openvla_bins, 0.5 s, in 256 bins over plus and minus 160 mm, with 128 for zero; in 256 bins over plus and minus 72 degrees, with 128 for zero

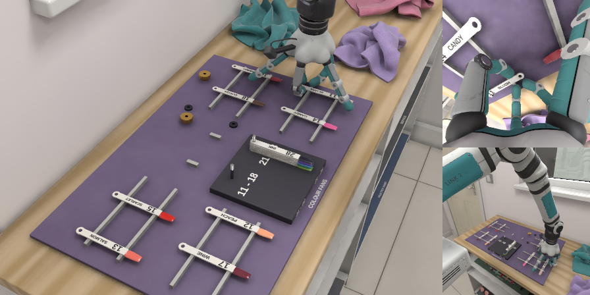R 187 -133 1193, 0 75 67, 47 -59 66, 23, tips 0 -20 133, 113 -37 129, 11 16 133, -12 16 132, -111 -37 130. Base. Camera 713, 1 -74 -67

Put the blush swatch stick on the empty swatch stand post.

128 129 130 128 128 128 25 128 132 128 128 128 128 125 125 128 130 125 128 128 128 128 128 128 128
